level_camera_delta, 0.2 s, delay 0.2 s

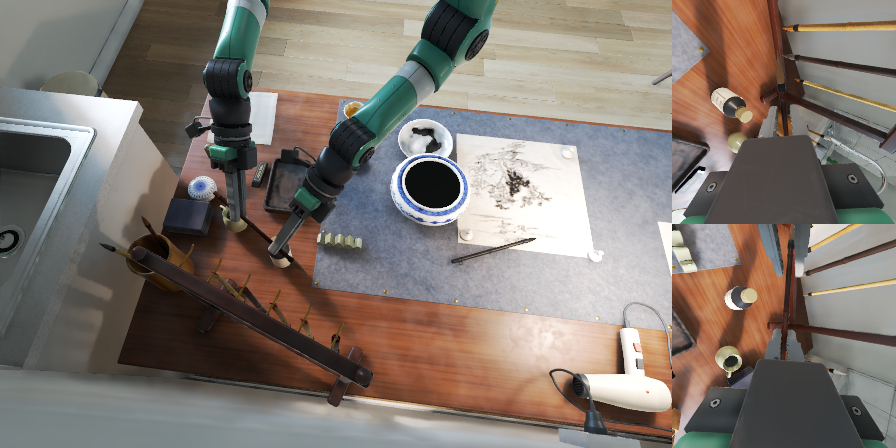R -181 653 309, -4 76 -64, -43 -59 -68, 8. L -100 665 249, -55 68 -48, -35 -71 -61, 18. Base. Camera 868, 1 91 40, 100 -1 0

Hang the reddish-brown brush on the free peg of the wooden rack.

R500498498500497502492 L503497502500500500514
